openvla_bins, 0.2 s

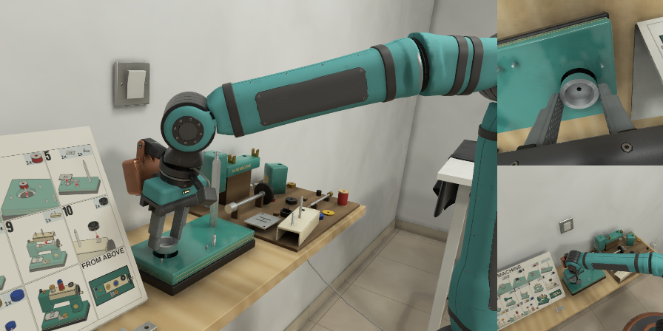R -150 130 752, -24 89 37, -57 18 -80, 43. Base. Camera 405, 7 -96 -27

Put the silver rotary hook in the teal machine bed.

127 133 130 128 128 128 79 128 128 128
